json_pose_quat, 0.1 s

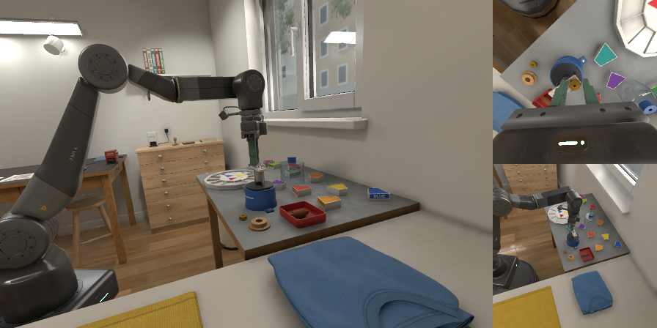R 596 264 137, 0 -1 -100, 10 100 0, 31. Camera 652 -452 280, -11 97 -21, 99 10 -8
{"arm": {"position": [0.596, 0.264, 0.137], "rotation": [0.001, 0.050, 0.999, -0.002], "gripper": 0.031}}

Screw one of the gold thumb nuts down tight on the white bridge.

{"arm": {"position": [0.596, 0.263, 0.138], "rotation": [0.000, 0.041, 0.999, -0.003]}}
